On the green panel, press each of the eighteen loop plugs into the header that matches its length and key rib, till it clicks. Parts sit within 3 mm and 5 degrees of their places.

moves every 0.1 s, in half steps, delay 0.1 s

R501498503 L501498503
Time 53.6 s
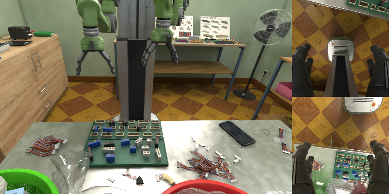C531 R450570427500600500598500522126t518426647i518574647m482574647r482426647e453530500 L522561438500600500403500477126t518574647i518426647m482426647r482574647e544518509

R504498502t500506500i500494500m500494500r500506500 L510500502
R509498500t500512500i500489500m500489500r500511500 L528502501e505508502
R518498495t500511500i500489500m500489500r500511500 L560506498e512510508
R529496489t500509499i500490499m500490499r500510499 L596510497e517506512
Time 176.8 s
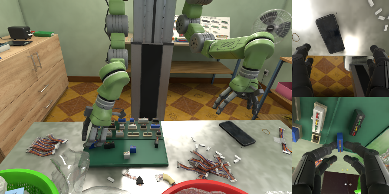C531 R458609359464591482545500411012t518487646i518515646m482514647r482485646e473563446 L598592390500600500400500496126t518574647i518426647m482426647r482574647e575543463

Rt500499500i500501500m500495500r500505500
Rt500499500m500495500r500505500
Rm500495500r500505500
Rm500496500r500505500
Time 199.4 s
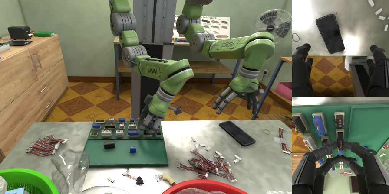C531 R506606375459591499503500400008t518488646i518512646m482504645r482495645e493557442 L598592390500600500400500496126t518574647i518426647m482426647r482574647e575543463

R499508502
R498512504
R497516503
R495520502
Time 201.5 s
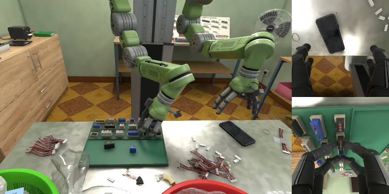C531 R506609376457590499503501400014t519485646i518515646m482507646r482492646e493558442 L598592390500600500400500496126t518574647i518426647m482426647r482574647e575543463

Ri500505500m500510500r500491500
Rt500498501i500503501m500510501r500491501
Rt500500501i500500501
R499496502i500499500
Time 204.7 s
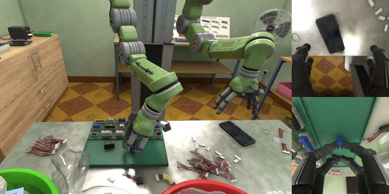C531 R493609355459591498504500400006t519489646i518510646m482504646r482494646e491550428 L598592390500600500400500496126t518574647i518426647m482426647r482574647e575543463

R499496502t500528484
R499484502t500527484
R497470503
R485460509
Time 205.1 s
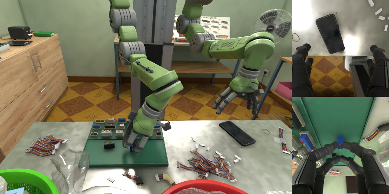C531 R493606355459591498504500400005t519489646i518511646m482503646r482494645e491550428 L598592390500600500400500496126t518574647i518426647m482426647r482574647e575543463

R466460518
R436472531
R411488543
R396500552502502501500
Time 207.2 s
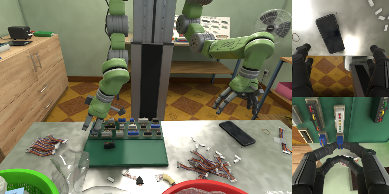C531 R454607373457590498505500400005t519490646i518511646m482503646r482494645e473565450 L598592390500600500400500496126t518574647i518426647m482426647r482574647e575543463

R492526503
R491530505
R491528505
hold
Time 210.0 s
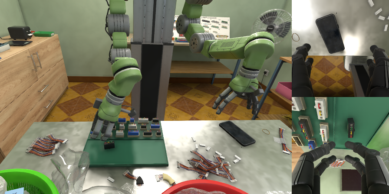C531 R468604360460591492521501402020t519482647i518518647m482518646r482482647e478559440 L598592390500600500400500496126t518574647i518426647m482426647r482574647e575543463

hold
hold
hold
hold
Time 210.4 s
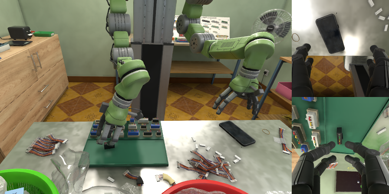C531 R471604358460591491523500403020t519482647i518518647m482518646r482482647e479559439 L598592390500600500400500496126t518574647i518426647m482426647r482574647e575543463

hold
R500512500
R499524502
R498526504
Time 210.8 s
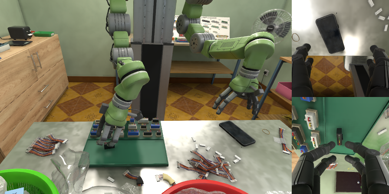C531 R471607358460591491523500403020t519482647i518518647m482518646r482482647e479559439 L598592390500600500400500496126t518574647i518426647m482426647r482574647e575543463

R497516501t500503500i500497500m500498500r500503500
R499506502t500505500i500495500m500496500r500505500
R499502502t500505500i500495500m500496500r500505500
R499500502t500505500i500495500m500496500r500505500
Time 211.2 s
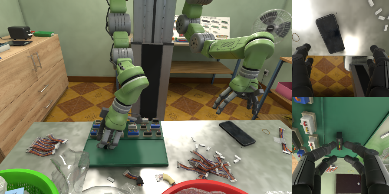C531 R470609358460591491523500403013t519486647i518515647m482515646r482486647e479559439 L598592390500600500400500496126t518574647i518426647m482426647r482574647e575543463

Rt499500500i500499500m500496500r500505500
Ri500500499m500496500r500505500
Ri500500499m500496500r500505500
Rm500495500r500505500
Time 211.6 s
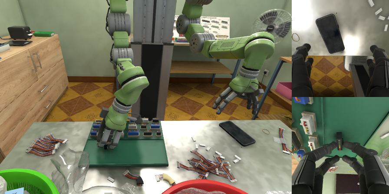C531 R470609358460591491523500403013t518486647i518515647m482510646r482492647e479559439 L598592390500600500400500496126t518574647i518426647m482426647r482574647e575543463

Rm500495500r500504500
Rm500495500r500503500
Rt501507497i500491497m500492496r500509496
Rt501518492i500476489m500478487r500524486
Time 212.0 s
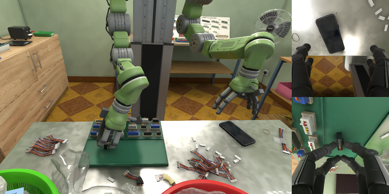C531 R470609358460591491523500403012t518487647i518514646m482507647r482494647e479559439 L598592390500600500400500496126t518574647i518426647m482426647r482574647e575543463

Rt500526485i500464478m500466475r500535474
Rt500527484i500462475m500464473r500537471
R499496502m500465474r500537472
R499484502t500526485
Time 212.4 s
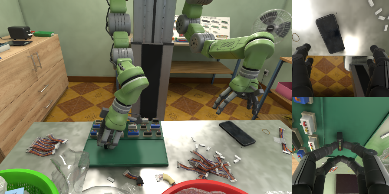C531 R470609358460591491523500403008t519489645i518513646m482505645r482496646e479559439 L598592390500600500400500496126t518574647i518426647m482426647r482574647e575543463

R499468502500498500500
R498458505500488500500
R495458511500476500500
R491474520500452500500
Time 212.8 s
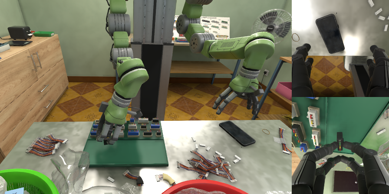C531 R470602359461591487532500405008t519489645i518513646m482505645r482496646e478560441 L598592390500600500400500496126t518574647i518426647m482426647r482574647e575543463

R488490527500430500500
R486498531500418500500
R486498531500416500500
R488500532500418500500
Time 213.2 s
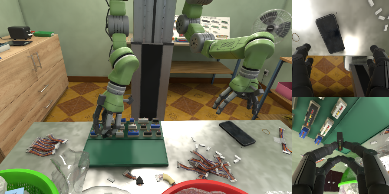C531 R468600364474591469577500436008t519489645i518513646m482505645r482496646e473566456 L598592390500600500400500496126t518574647i518426647m482426647r482574647e575543463

R490502533500418500500
R490500533500416500500
R490498533499416502500
R489500535499416502500
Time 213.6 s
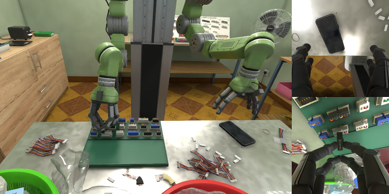C531 R467600370496591459600500491008t519489645i518513646m482505645r482496646e469569468 L598592390500600500400500496126t518574647i518426647m482426647r482574647e575543463

R490500537500416500500
R490498537500416500500
R490500537500416500500
R489500539500416500500
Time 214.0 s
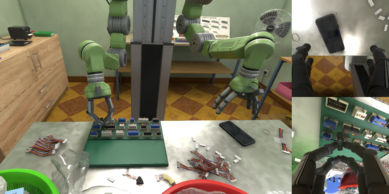C531 R465600378520591464587500550008t519489645i518513646m482505645r482496646e467569472 L598592390500600500400500496126t518574647i518426647m482426647r482574647e575543463

R488500541500416500500i501462475
R488500541500416500500
R488502541500416500500e482490472
R486514542501416503500i501462475e484492471
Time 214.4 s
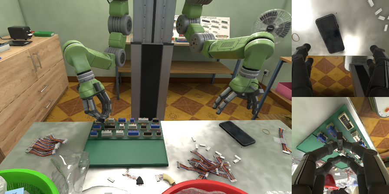C531 R463601387537591482543500590008t519489645i518513646m482505645r482496646e464567468 L598592390500600500400500496126t518574647i518426647m482426647r482574647e575543463

R487526540501420503500i501462475
R491526531502438501500t499525486i501462475
R493518521500460500500i501462475
R497508512500480500500i501462475
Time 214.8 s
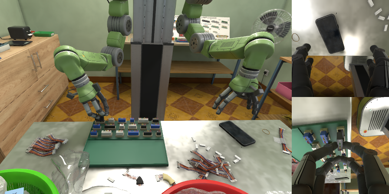C531 R461606394541591500500501600008t518489645i518513646m482505645r482496646e462565464 L598592390500600500400500496126t518574647i518426647m482426647r482574647e575543463

Ri501462475
Ri501462475
R500500500t501525486i501462475
Ri501462475
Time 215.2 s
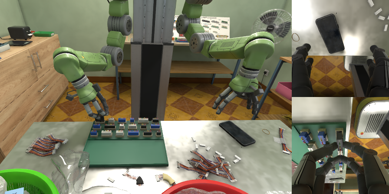C531 R461606394541591501497500600008t518489645i518513646m482505645r482496646e462564464 L598592390500600500400500496126t518574647i518426647m482426647r482574647e575543463

Ri501462475
R500500500504504502500i501462475
R501504498505506502500i501462475
R501508498504504502500i501462475
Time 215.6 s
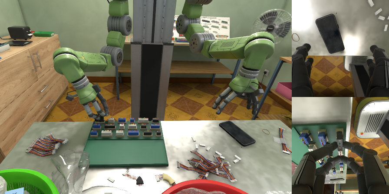C531 R461606394540592502499498600008t518489645i518513646m482505645r482496646e462564463 L598592390500600500400500496126t518574647i518426647m482426647r482574647e575543463

R502512501i501462475
R501516503i502462475
R503522503i502461475
R503530503i502462476
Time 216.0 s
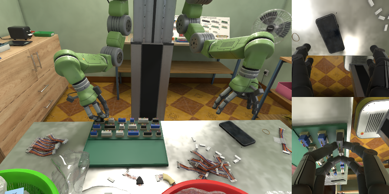C531 R462608393540592502500498600008t518489645i518512645m482505645r482496646e462565463 L598592391500600500400500496126t518574647i518426647m482426647r482574647e575543463

R502536505t500526486i502463476
R499532506t500527485i500464478
R499526506
R496510505
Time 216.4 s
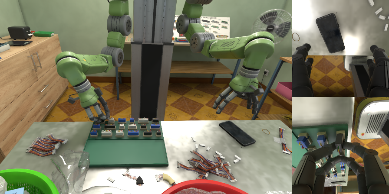C531 R462610393539592501500499600007t517488645i518512643m482505645r482496646e463566463 L598592391500600500400500496126t518574647i518426647m482426647r482574647e575543463

R494498504
R494496504
hold
hold
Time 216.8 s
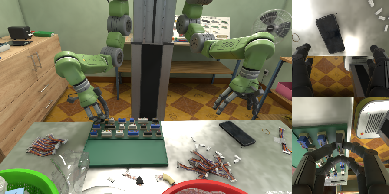C531 R462609393540592502500497600008t518488646i518512644m482505645r482496646e462565463 L598592390500600500400500496126t518574647i518426647m482426647r482574647e575543463

hold
R499494502
R500488500
R500488500
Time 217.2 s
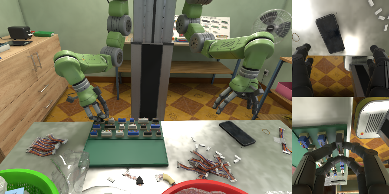C531 R461608393540592502500498600008t518488646i518512644m482505645r482496646e462565463 L598592390500600500400500496126t518574647i518426647m482426647r482574647e575543463

hold
R501498503
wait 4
R501500503
hold
hold
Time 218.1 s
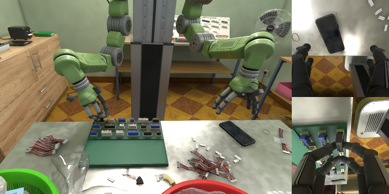C531 R462607393540592502500498600008t518488646i518512644m482505645r482496646e462565463 L598592390500600500400500496126t518574647i518426647m482426647r482574647e575543463

hold
R498498504493502490500
R496498505489502480500
R495498507485504474500
R495498507486504476500
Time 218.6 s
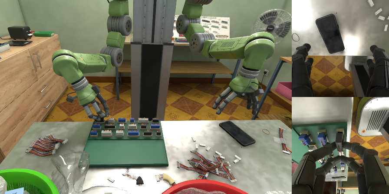C531 R461607394548587498501502600008t518488646i518512644m482505645r482496646e461566465 L598592390500600500400500496126t518574647i518426647m482426647r482574647e575543463

R498500505491502485500
R498502504
R501506503
R502508501
